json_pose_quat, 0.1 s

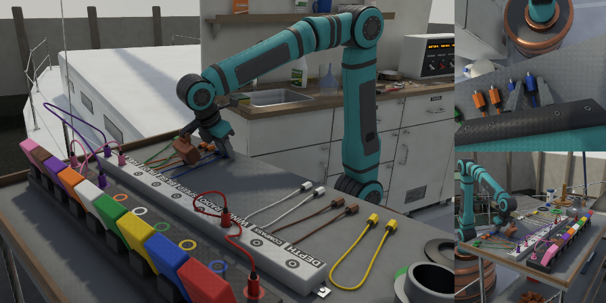R 461 -344 18, -43 20 -88, 42 91 0, 28. Camera 1389 131 436, -83 -42 -37, -46 89 0
{"arm": {"position": [0.461, -0.344, 0.018], "rotation": [0.241, -0.207, -0.947, -0.052], "gripper": 0.028}}

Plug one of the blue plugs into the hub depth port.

{"arm": {"gripper": 0.000}}
